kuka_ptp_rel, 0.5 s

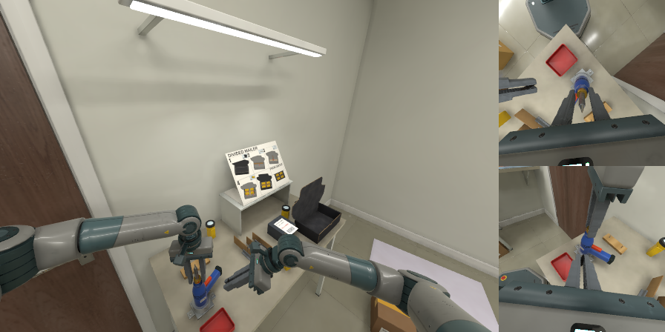R joints 38 46 -53 124 -116 56 -8, 529 -72 966, 26 69 -68, 94 -35 0, 7. L joints 86 19 -100 97 -95 79 -111, 587 31 961, 0 0 -100, 16 99 0, 33. Torso joints 805. Base. Camera 145 -28 1567, 88 -27 -39, -29 -96 0

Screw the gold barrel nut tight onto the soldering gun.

R: GRIP(0.0)
L: PTP_REL {A1 -1.15, A2 0.18, A3 1.55, A4 -0.08, A5 -0.92, A6 1.24, A7 59.21}
